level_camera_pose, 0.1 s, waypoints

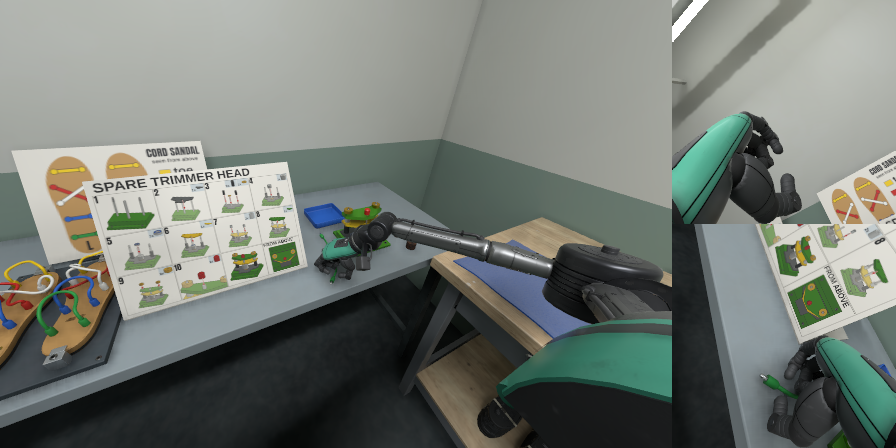R 20 471 444, 2 100 7, -95 0 32, 12, tips 17 28 107, 18 66 108, 7 43 74, -10 41 66, -22 40 59. L -398 -127 187, -33 65 68, 29 76 -58, 15, tips 17 -26 106, 17 -68 108, 7 -43 74, -10 -40 66, -21 -39 59. Base. Head -27 28. Camera 471, 3 55 83, 100 -5 0
R505618361502600507405500532012t500500500i500500500m500500500r500500500l500500500 L400468297467565568529576442015t500500500i500500500m500500500r500500500l500500500 B500500500 E500500

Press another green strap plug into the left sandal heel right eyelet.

R505618361502600507405500532015t499498500i500502500r500500499l501499501 L401468297467565568529576441015l501500500 E503500
